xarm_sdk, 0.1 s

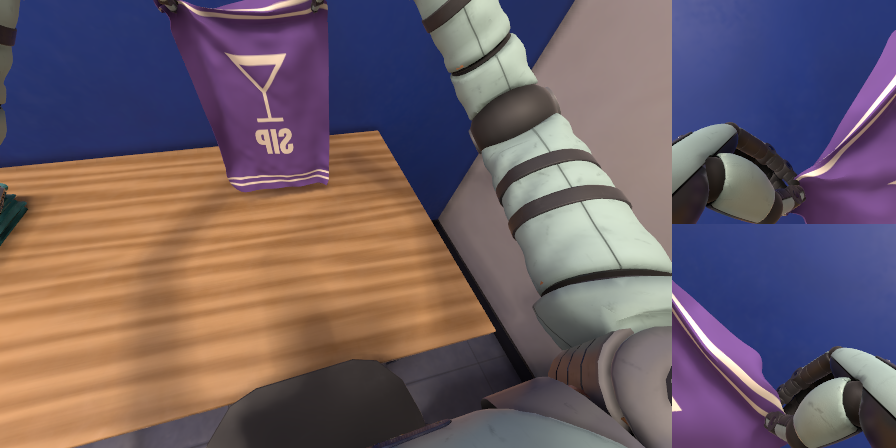R 661 -124 1244, 36 7 -93, 91 17 37, 0, tips 13 36 102, 18 48 105, 3 48 104. L 665 92 1246, 36 -7 -93, -91 18 -37, 0, tips 15 -37 102, 17 -49 105, 3 -49 105. Base. Head -15 45. Camera 148 -21 1340, 57 -18 -80, -26 -97 4
right.set_servo_cartesian([661.2, -123.8, 1244.1, 158.3, 0.0, 100.5])
right.set_gripper_position(0)
right.move_thumb(12.9, 36.1, 102.2)
right.move_index(17.6, 48.2, 104.8)
right.move_middle(3.3, 48.5, 104.1)
left.set_servo_cartesian([665.0, 91.8, 1246.2, -158.3, 0.0, -101.4])
left.set_gripper_position(0)
left.move_thumb(15.1, -36.8, 102.5)
left.move_index(17.4, -49.2, 104.8)
left.move_middle(3.4, -48.9, 104.9)
base.move(0.0, 0.0, 0.0)
head.move(-15.0, 45.0)

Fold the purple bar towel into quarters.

right.set_servo_cartesian([678.4, -125.6, 1235.9, 157.9, 0.1, 100.4])
right.move_thumb(14.8, 50.2, 95.9)
right.move_index(17.4, 36.4, 100.3)
right.move_middle(3.3, 44.7, 101.9)
left.set_servo_cartesian([682.8, 92.6, 1237.3, -157.9, 0.0, -101.4])
left.move_thumb(15.5, -51.0, 96.2)
left.move_index(17.0, -37.7, 100.3)
left.move_middle(3.4, -43.3, 101.7)
base.move(0.0, 0.1, 0.0)
head.move(-14.9, 45.0)
